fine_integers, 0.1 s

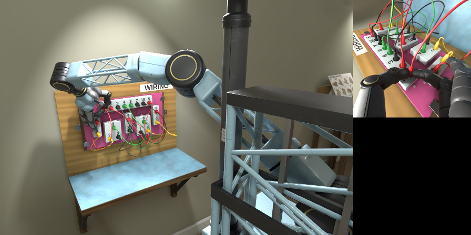R -117 910 1061, 63 43 -64, -72 1 -70, 4, tips 0 -17 159, 30 96 176, 0 10 161, -30 96 176. Base. Camera -499 -143 1342, 58 76 -29, 79 -61 -1
-11738,91029,106069,-17483,14685,-2841,398,0,-1681,15871,3035,9574,17555,0,1047,16118,-3034,9560,17625,0,0,0

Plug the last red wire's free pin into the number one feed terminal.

-11756,91223,106047,-17488,14676,-2821,302,0,-1881,15771,3034,11774,16255,0,1547,15918,-3034,11660,16425,11,-2,-1
